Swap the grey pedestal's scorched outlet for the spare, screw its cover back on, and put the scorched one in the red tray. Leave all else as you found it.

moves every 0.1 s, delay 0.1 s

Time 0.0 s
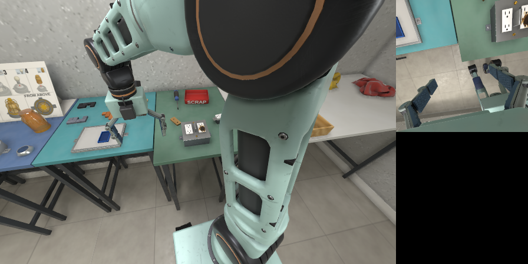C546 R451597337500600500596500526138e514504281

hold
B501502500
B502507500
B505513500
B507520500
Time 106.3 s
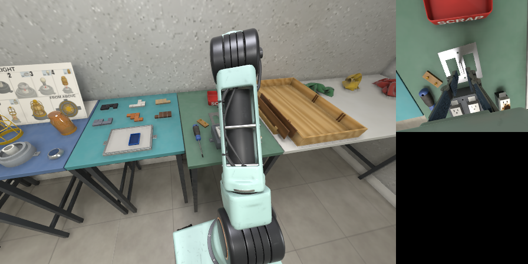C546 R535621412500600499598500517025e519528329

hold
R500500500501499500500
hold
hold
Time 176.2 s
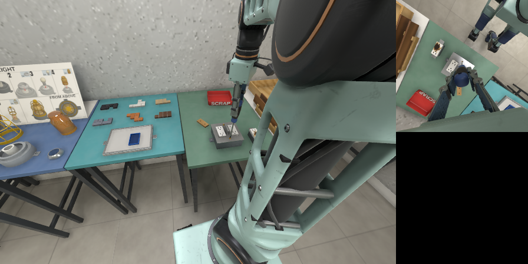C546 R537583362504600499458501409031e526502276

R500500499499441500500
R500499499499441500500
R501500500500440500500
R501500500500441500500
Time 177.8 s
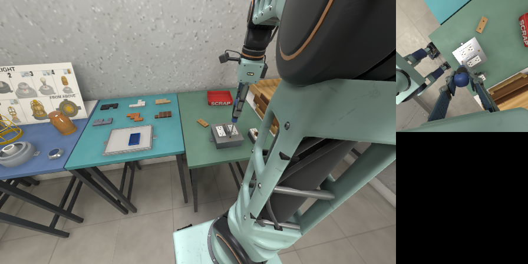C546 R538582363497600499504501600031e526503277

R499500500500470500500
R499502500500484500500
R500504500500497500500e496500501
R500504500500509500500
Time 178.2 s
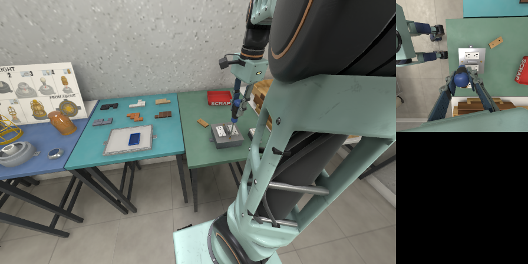C546 R538583363497600498457501590031e526503278

R500502500500521500500
R500502499500538500500
R500502499500552500500
R500502499500558500500
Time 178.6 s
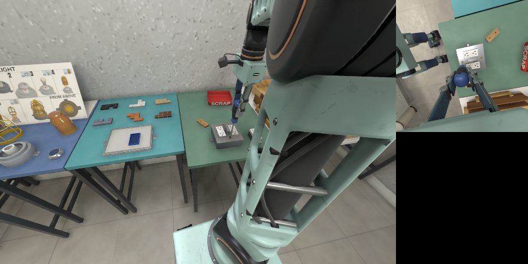C546 R538583363497600499487501599031e525503278

R500502499500560500500
R500502499500561500500
R500502499500561500500
R499502499500561500500
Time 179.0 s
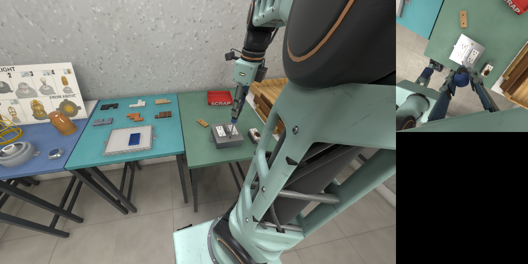C546 R538583362497600502567501574031e528502275

R499502500500560500500
R499502500500560500500
R499502500501561500500
R499502500501560500500
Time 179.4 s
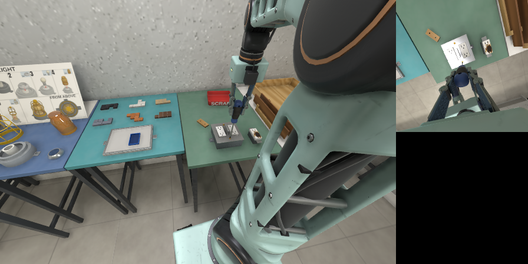C546 R538583362500600503600500494031e529502273

R500502500501561501500
R500502501500561501500
R499503501500560500500
R499503501500561500500
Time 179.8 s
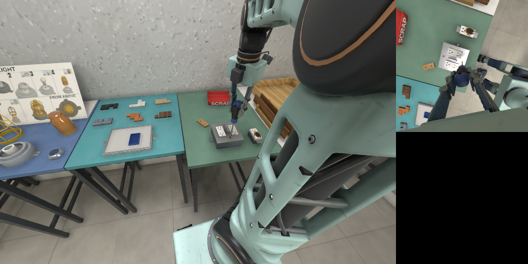C546 R537583362502600503559501419031e528502274

R500502501501560500500
R500502501501560500500
R500502501500561500500
R500502501500561500500
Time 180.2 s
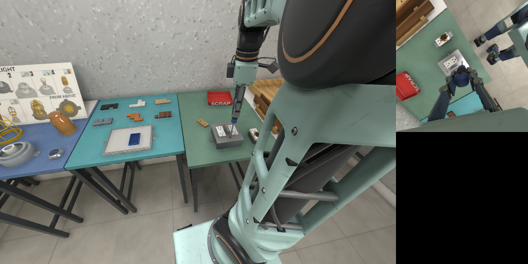C546 R537583362503600500475501403031e527502276

R501502501501558500500
R500502500501545500500
R500502501500531500500
R500502501500516500500
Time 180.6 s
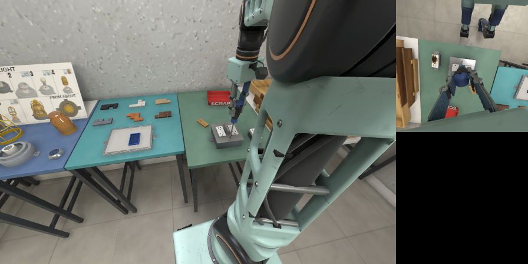C546 R537583363502600498413501451031e525503278

hold
hold
R500500500
R500498500500499500500
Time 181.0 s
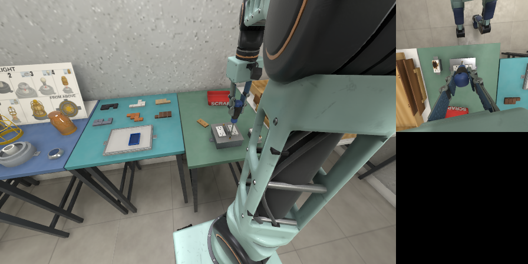C546 R537583363502600497407501463031e525503279

R500497500500491500500
R500498500500480500500
R499499500500463500500
R499500499500449500500
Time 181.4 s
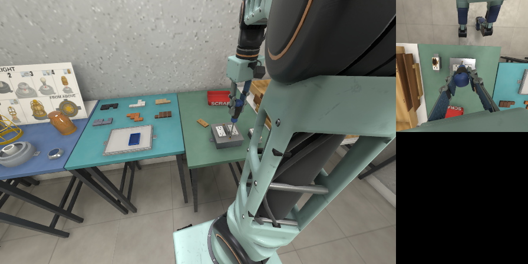C546 R537583363502600497414501449031e525503278

R500500499500442500500
R500500499500441500500
R500500499500441500500
R500500498500440500500
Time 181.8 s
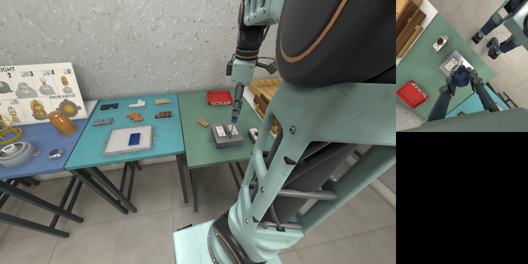C546 R537583363504600500478501403031e527502275

R500499499500440500500
R501499499499441499500
R501500499499441499500
R501500499500441500500
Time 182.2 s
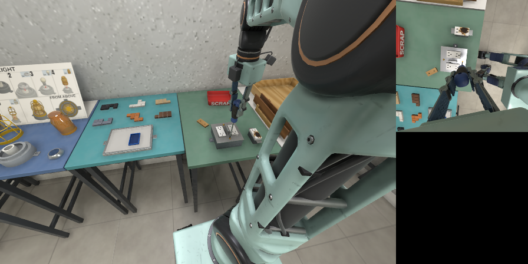C546 R537583362502600503561501421031e529502273

R501500500500440500500
R501500500500441500500
R501500501499441500500
R502500500499440500500
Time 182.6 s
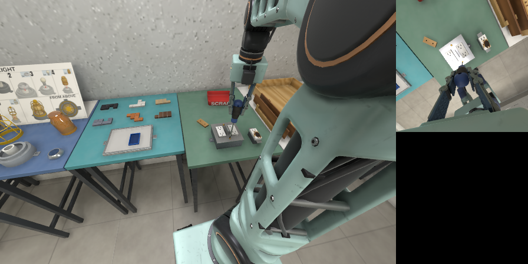C546 R538583362499600504600501497031e529502272

R501500501500440499500
R501500501501440499500
R500500501500440500500
R500500501499441500500
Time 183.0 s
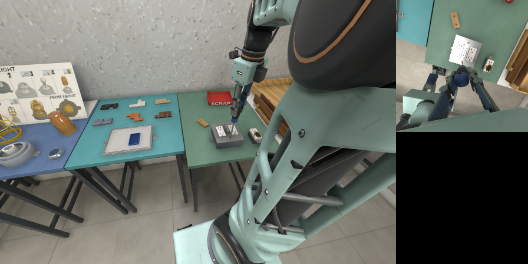C546 R538583362497600502565500576031e528502274

R500500501500441500500
R500499501500443500500
R500499501500455500500
R500500501500470500500
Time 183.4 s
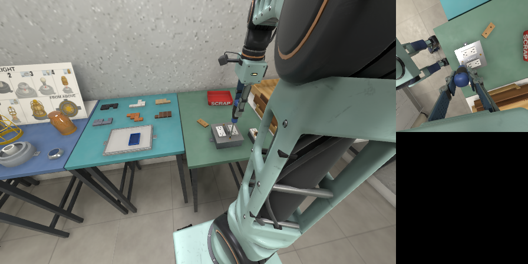C546 R538583363496600499484501599031e526503278

R500503500500485500500
R500504500500497500500
R500503500500509500500
R500502500500521500500
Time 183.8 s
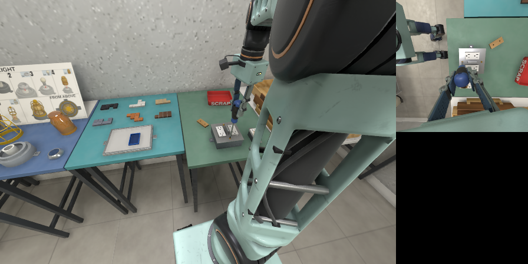C546 R538583363497600498458501591031e526503279

R500502499500538500500
R500502499500552500500
R500502499501559500500
R500502499500561500500
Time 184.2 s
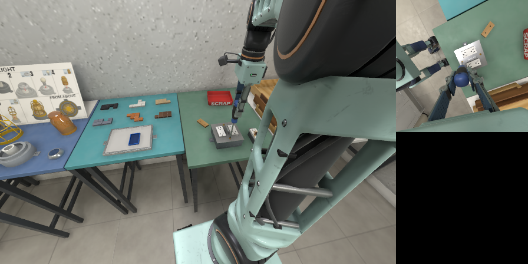C546 R538583363496600500507501600031e527503277

R500502499500561500500
R500502499500560500500
R499502499500560500500
R499502499500561500500
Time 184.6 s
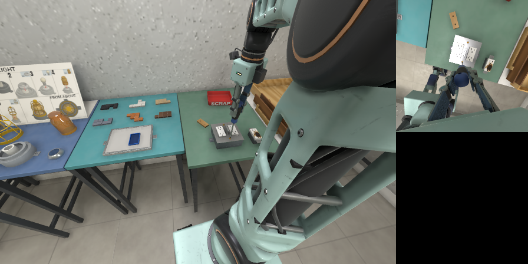C546 R538583362498600503582500558031e528502274

R499502500500560500500
R499502500500561501500
R499502500501560501500
R499502500501560500500
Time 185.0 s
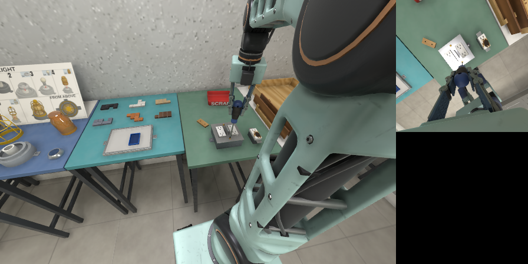C546 R538583362500600504596501472031e529502273

R499502501500561500500
R499502502500560501500
R499502501501560500500
R499502501501560500500
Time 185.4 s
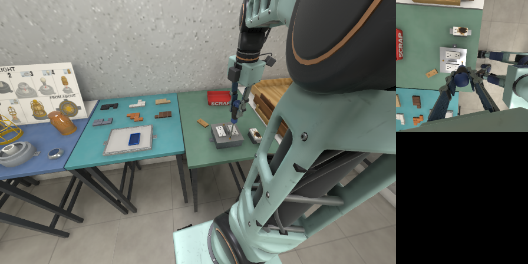C546 R537583362503600502539500408031e528502274

R500502501501560500500
R501502502501561501500
R501502501501561500500
R501502501500558500500
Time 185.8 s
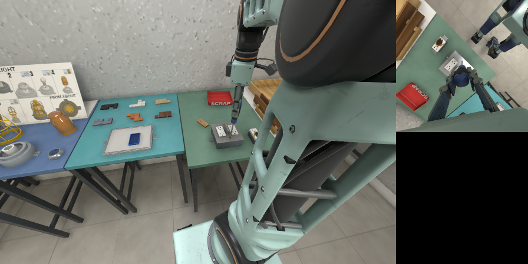C546 R537583363504600499454501411031e527503277

R501502501500545500500e494501505
R501502501500531500500
R499502500500518499500
hold
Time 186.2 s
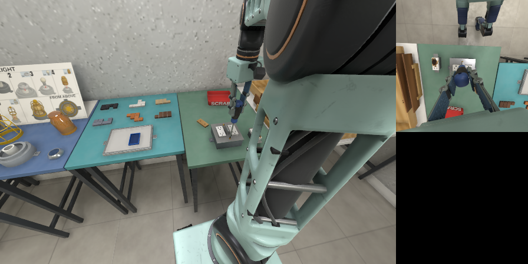C546 R537583363502600497409500458031e525503279

hold
hold
R501502500500507500500
R501502500500513500500
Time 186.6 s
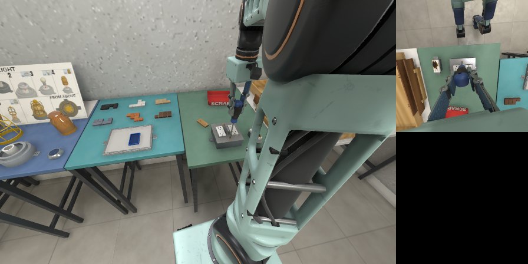C546 R537583363502600497407501463031e525503279

R501502500500515500500
R501502500500514500500
R501502500500510500500
hold
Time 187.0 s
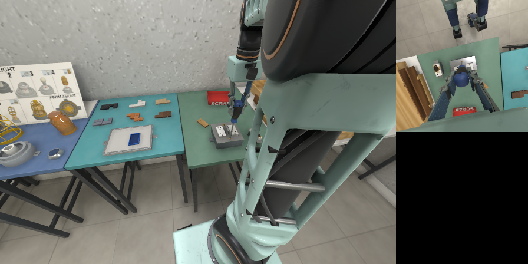C546 R537583363501600497402501479031e524503279

R500502500
hold
R500501500500501500500
R500496500500497500500
R499490500500491500500
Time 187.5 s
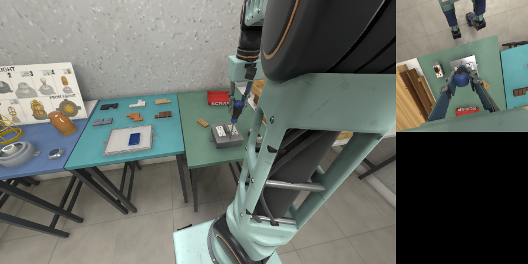C546 R537583363501600497402501482031e524503279

R495483499499485500500
R490481497498479501500
R482486495497467502500
R477494494496455502500
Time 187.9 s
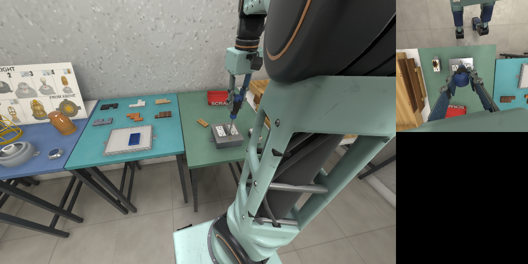C546 R534577362501600495410499456031e525503278

R476500494495449503500
R477503494495448504500
R479505494495448505500
R480507494495449505500
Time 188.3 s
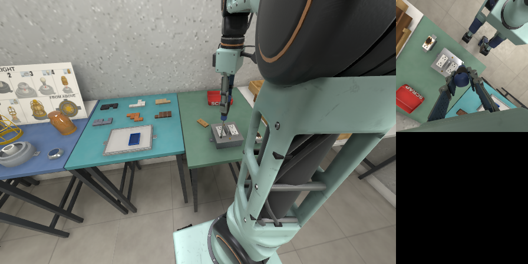C546 R524577359503599490465492407031e524503278

R481508495495449506500
R482508495495448507500
R483509495495449508500
R482510495495449508500
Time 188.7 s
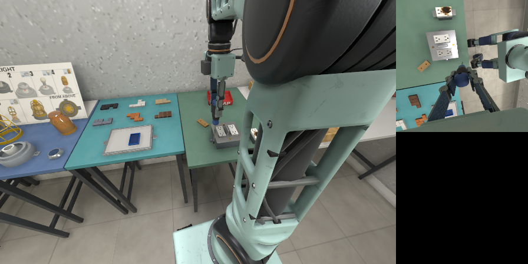C546 R516580357503599485541485410031e522503280

R482512496495448508500
R482514495494448509500
R483517495494450510500
R484519496495453510500
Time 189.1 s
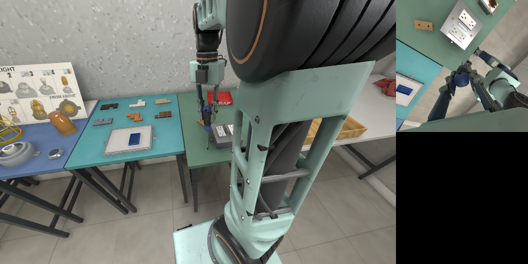C546 R508586355504598480593489465031e519504283

R488520497496460509500
R492521498497469507500
R496519499498483504500
R499515501500495501500
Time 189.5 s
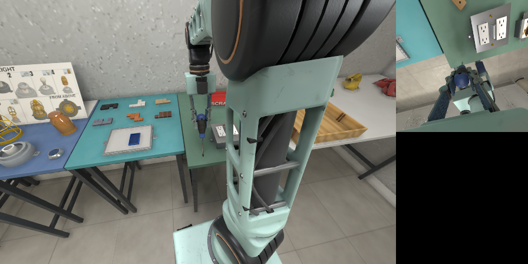C546 R504595354505597477598500518031e517505286

R498510508505500501500
R497508516510500502500
R495513525516500503500
R494519531520500504500
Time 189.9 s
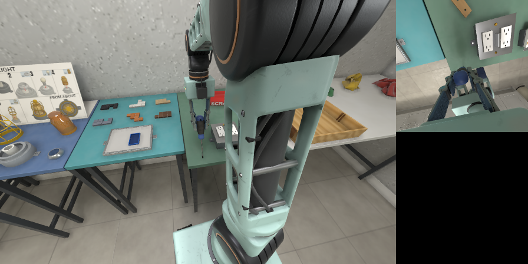C546 R503599359503599485598500520031e516505287

R494522529521500504500
R495523526521500504500
R496524522519500504500
R497524519518500504500
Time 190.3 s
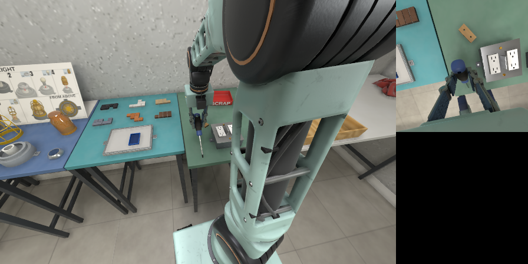C546 R500609370497599514598500520031e519504283

R497525516517501503500
R497525513516501503500
R497524510514500503500
R498523508513500503500
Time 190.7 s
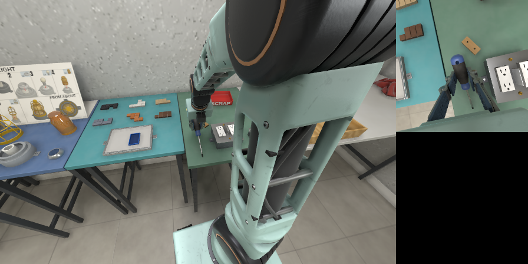C546 R499620377493593537598500520031e519504282

R499522505513500503500
R499522504512500503500
R501519502510500502500
R501515501508500501500
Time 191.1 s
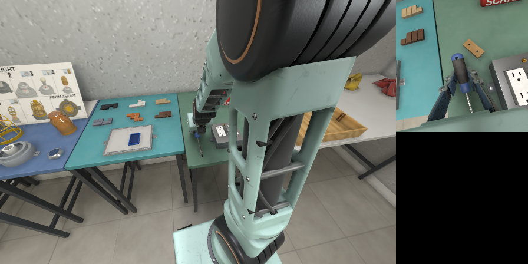C546 R498630379489584553598500520031e518504285

R500508500505500501500
hold
hold
hold
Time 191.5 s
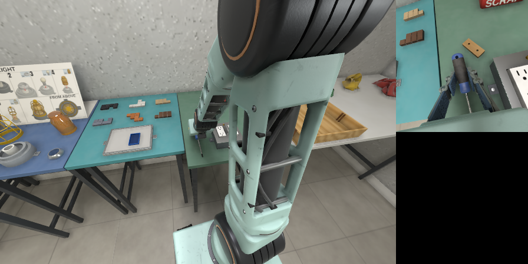C546 R498632379488581557598500520031e519505289

R500495501
R500488502
R501478511
R501473523
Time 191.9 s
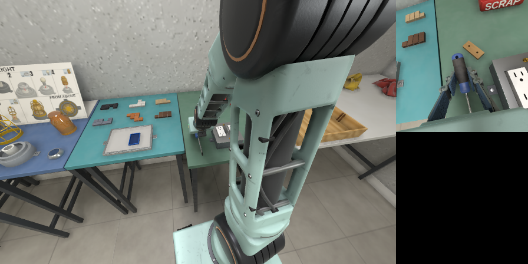C546 R498629380488581557598500520031e519505286

R501477540500501500500e493503510
R502484552e488508526
R502491559e489512537
R503494560501501500500e491515541
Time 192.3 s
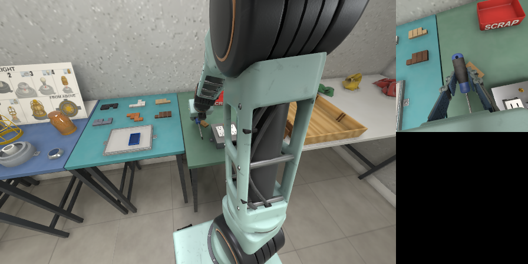C546 R499620398489581557598500519031e516506290

R502498560
R502501560501501500500
R502503560501501500500
R502505561
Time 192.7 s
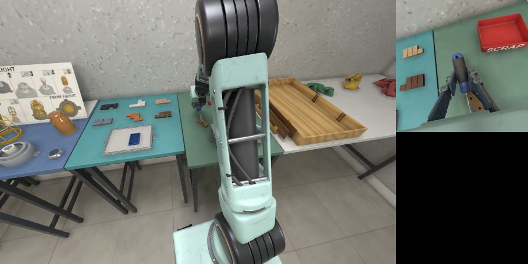C546 R499620425489582557598500518031e512514309

R502507560502501500500
R502509560502502500500
R502511558
R502513554
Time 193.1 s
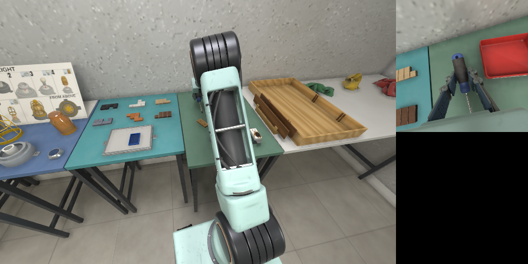C546 R500623450491581557599500517031e509528328

R503515543
R502516529
R501515515
R500513504
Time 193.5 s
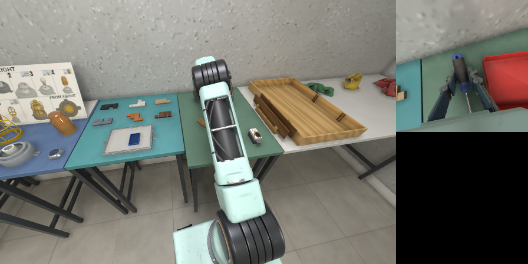C546 R501629467491581558599500516031e509546342

R500507500
hold
hold
hold
R501500500500500500525
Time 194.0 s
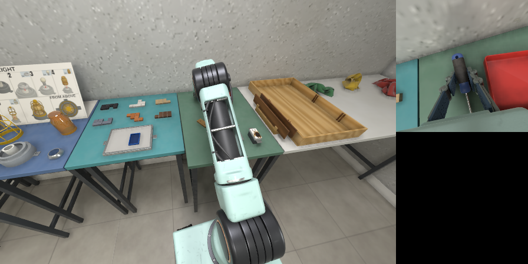C546 R500632467491581558599500516031e509548343

hold
hold
hold
hold
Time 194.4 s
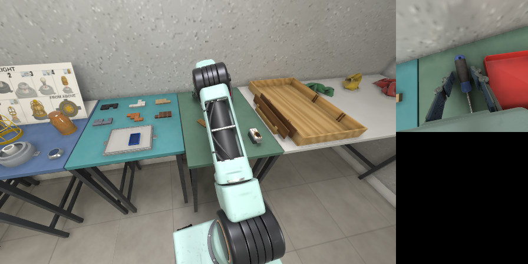C546 R501632467491581558599500516055e510548343

hold
hold
hold
R500494500
R500487500
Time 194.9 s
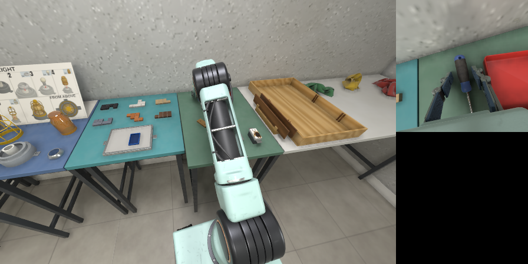C546 R501632467491581558599500516056e510548343

R500478499
R503474496
R512474483499500500500
R523478469
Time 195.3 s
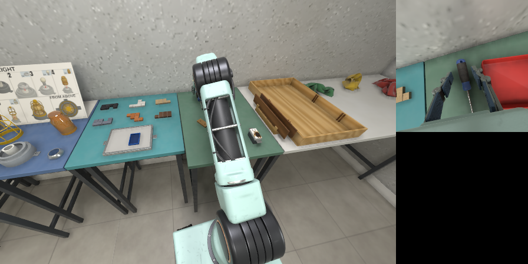C546 R502622465491581558599500516056e510544341

R532481458
R536486452499500500500
R537490450498500500500
R537492449
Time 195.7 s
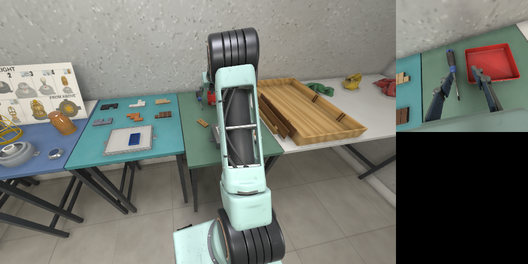C546 R516615447491581558599500516056e517527328

R538493448497500500500e518472463
R538494448
R538496449497499500500
R539497449
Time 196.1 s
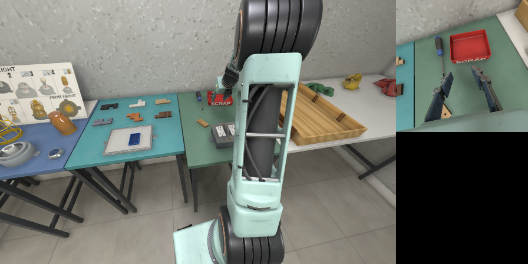C546 R532612425491582556599500516056e526514311

R538498450498500499500
R538499449498500499500
R538501449497500500500
R538502449
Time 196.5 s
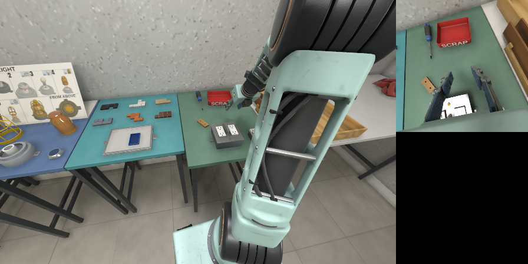C546 R549611403491583555599499517056e533507295

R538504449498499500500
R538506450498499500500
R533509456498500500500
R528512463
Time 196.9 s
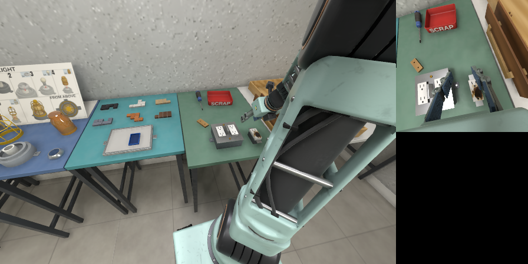C546 R565613381491584554598500517056e535504283

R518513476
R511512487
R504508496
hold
